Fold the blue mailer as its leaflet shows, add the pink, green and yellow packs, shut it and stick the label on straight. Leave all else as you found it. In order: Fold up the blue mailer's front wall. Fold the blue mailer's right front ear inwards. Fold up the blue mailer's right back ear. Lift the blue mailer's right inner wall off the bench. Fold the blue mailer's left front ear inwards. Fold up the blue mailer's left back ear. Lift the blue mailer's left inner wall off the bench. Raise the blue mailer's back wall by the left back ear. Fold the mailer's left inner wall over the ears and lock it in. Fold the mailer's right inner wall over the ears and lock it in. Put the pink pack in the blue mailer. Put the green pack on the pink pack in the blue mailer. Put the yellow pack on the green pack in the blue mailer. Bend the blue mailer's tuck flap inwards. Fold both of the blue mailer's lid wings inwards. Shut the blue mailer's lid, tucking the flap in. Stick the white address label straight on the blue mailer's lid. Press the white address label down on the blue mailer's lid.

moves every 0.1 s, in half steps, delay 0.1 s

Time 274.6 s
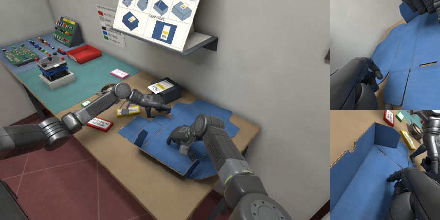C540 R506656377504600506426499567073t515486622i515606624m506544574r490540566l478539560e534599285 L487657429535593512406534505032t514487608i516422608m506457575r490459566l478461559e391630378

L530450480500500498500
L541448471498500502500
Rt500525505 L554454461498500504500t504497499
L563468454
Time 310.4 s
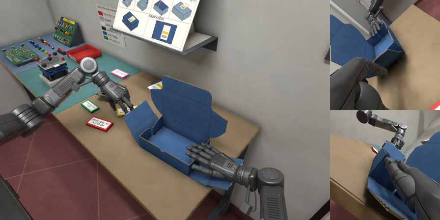C540 R527661355457583535433444549030t555604574i526644596m504654602r483644598l459622585e536616261 L447638417522598499420519557084t515503625i523405627m506404626r490459566l478461559e367620385

Ri502497503 L561490453478500470500t500483501i500502500m500508500r500500498l501500499
Rl502491509 L563500450478500470500t501465498i500511501m500518499r500500497l501500497
L563506450478500470500t502465496i499514501m500518498
L563514450478500468500t503460488i499522498m500521495r500500497
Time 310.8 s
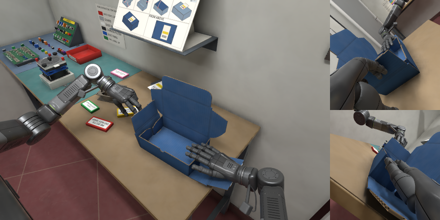C540 R527661355457583535433444549029t555604574i527643597m504654602r483644598l459623585e536616261 L460636408540591486426541553062t515487626i523408627m506413625r490459565l479461558e372627381

Ri502497503 L555520457481500472500t499521501i501498498m500491501r500500502l500500502
Rl502491509 L545522469486500482500t498530503i502491497r500500502l500500502
Ri501499502 L536518478t498524505i502495499m500494503
L535514476500500502500t499510500i501490500m500499501r500500501l500500502
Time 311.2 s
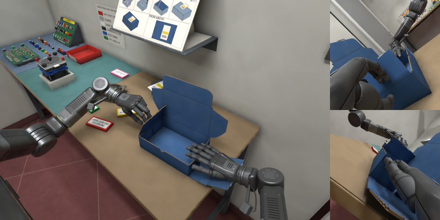C540 R527661355457583535433444549029t555604574i527642598m504654602r483644598l460623585e536616261 L470639400556580476435560546044t516480624i523425625m506417625r490460565l479461558e377635375

L537512472507500509500t500501500i501490501m500503500r500500501
L537510470512500515500i501489501
L528510479514500518500t500497500i501498501m500503500
L517512488517500522500i500504500m500503500
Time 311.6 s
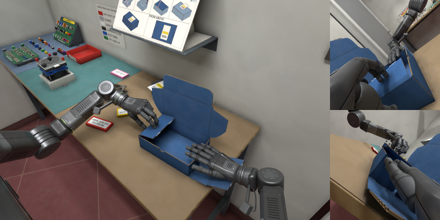C540 R527661355457583535433444549031t555604574i527645595m504654602r483644598l460623585e536616261 L477640396553582477433557548057t515489625i524416625m506419625r490460566l479461560e381635374

L507514495517500524500t500495499i499505500m500505500
Ri502496504 L502512498517500522500t500496500i499505500m500499500
Rl502492508 L500512500512500519500t500496500i499505500
Ri502496505 L498510500510500513500t500496500i500505500
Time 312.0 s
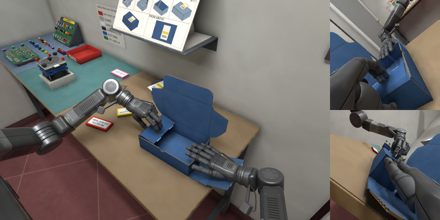C540 R527661355457583535433444549030t555604574i527644596m504654602r483644598l460623585e536616261 L479643394541590486426542553049t515484624i524420625m506421625r490460566l479461560e383633376

L496508502507500509500t500496500i500500501
R495522495 L495506505t500496500i500499500
Ri502497504 L493506505t500497500
Ri502497503 L493506505t500497500
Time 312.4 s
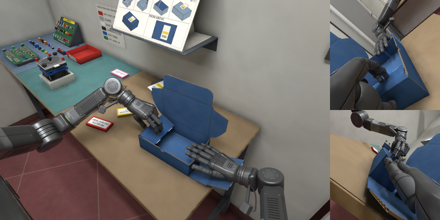C540 R527661355457583535433444550031t555604574i527645596m504654602r483644598l461623585e536616261 L478644395535593490423534554045t515479624i524419626m506419625r490460566l479461560e383631378

R495522495 L493506505t500497500i500501500
Ri502495506l500492508 L493504505t500497500i500501500m501500500
R495524495i502494506 L493504505t500492500i500501500
R497524494 L493504505t500497500i500501500
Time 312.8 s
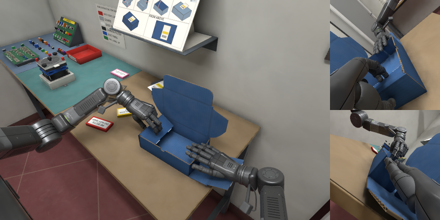C540 R527661355457583535433444550031t555604574i526645596m504654602r483644598l461622586e536616262 L477645395535593491423534554044t515476624i524417625m506418625r490460566l479461560e382632378

Ri503496504l500493507 L495506505t500497500i500501500
Ri503494505 L496508502t500497500i500501500m499500500
R497526494i503496503 L498508500i500501500
Ri503494505l499494506 Li500501500
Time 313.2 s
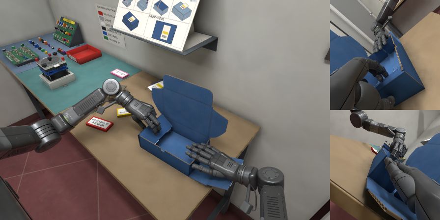C540 R527661355456583535433444549030t555604574i527644597m504654602r483644598l461622587e536616262 L476646396535593491423534554040t515471624i524416625m507417625r490460566l479461560e381632377

Ri503496503 Lt499498500
Ri502496503l499495505 Lt499498500m501500500
Ri502497501 Li500501500
Lt500497500
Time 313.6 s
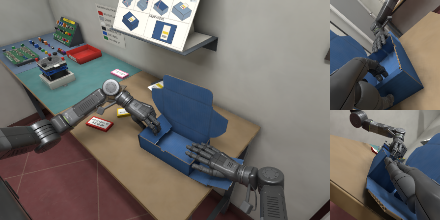C540 R527661355456583535433444549030t555604574i527644597m504654602r483644598l461622586e536616262 L476647396535593491423534554038t515468624i523415625m506416625r490460566l479461560e381632377

Ri503499499 Lt500499500
Ri502500499 Lt501495498i500504500m500504500r500500499l500500499
Ri501502497 Lt501494498i500505500m500505500r500500498l500500498
Ri500502497l499492509
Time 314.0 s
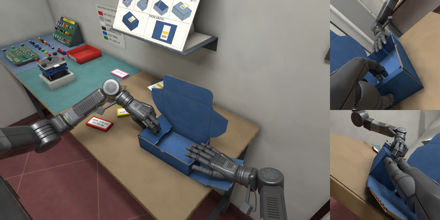C540 R527662355457583535433445549030t555604574i529643595m504654602r483644598l460624583e536616262 L476647396535593491423534554036t515467624i523416625m507417625r490460566l478461559e381632377

Ri499499502
Rl500491510 Lr500500499l501500499
Ri498497505l500491510
hold
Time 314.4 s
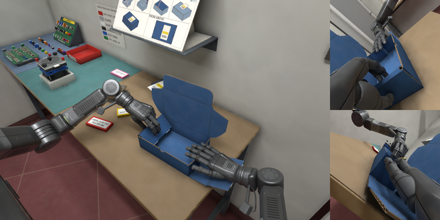C540 R527662355458583535432445549030t555604574i528645594m504654602r483644598l459625582e536616262 L476647396535593491423534554034t515466624i523417625m507418625r490460564l479461558e381632377

Ri499497504l500491510
Ri500499502l500490510
Ri500498502l500490511 L500500500
Ri500498503l500489511 L500504502
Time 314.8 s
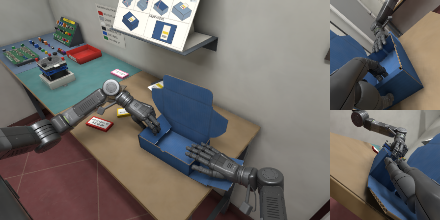C540 R527662355457583535433445549030t555604574i526645595m504654602r483644598l459624583e536616262 L476647396535593491423534554034t515466624i523417625m507418625r490460564l479461557e381632377

Ri500497504l500489511 L500510504r500500499
Rl501489511 L500514502t500495499l500500499
Ri501497504l501489511 L500518502t500496499r500499499
L502516500500500502500t500496499i500503500m499503499r500499499
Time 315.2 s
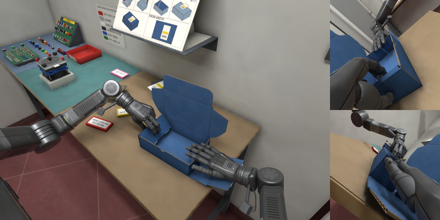C540 R527661355457583536433445549030t555604574i526644596m504654602r483644598l459623585e536616262 L476648397535593491423534555031t515464623i524418625m507419625r490460563l479461557e381632377

L502514500502500504500t500495499i500504500m499504499r500499498l500499498
Lr500499498
Ri502497503 Lm500503500r500500497l500499498
Lt501495498r500500497l500499498
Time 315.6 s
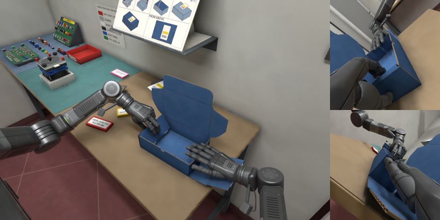C540 R527661355457583536433444549030t555604574i526644597m504654602r483644598l460622586e536616262 L476649397534594492423533555028t515464624i524420625m506421625r490458561l478460555e381632377

Rl501490509 Lt501493498m500503500
Ri502498502 Lt501492498i500503500r500499497l500499498
Lt501491498i500504500m500504500
Ri502499501 L502510502498500502500l500500498
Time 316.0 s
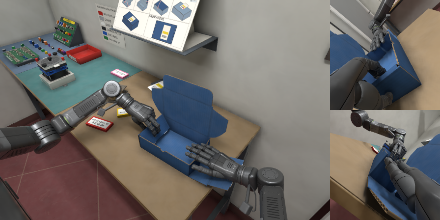C540 R527661355457583536433445549029t555604574i527642598m504654602r483644598l460622586e536616262 L476649397534594492423533555027t515464623i524421625m506421625r490457559l478459553e381632377

Rl501490509 Lm500503499r499500498
L502510500t501493498i500502500m500502499l500500499
L502512500
L502514500503500506500r500500498
Rl501490510 L502518500505500511500
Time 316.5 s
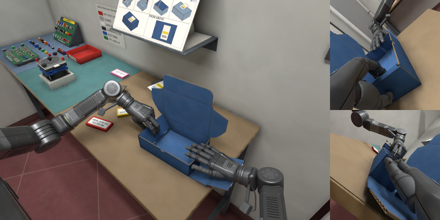C540 R527661355457583535433445549030t555604574i527643597m504654602r483644598l460622586e536616262 L476649397534594492423532555026t515463624i524422625m506423625r489456558l478459551e381632377

L502522500510500517500
Ri500499502 L502524498512498521500t500493498
Rl501491509 L504528498513500525500
Rl501492508 L504530498513500525500t500491497i499503499m500503500
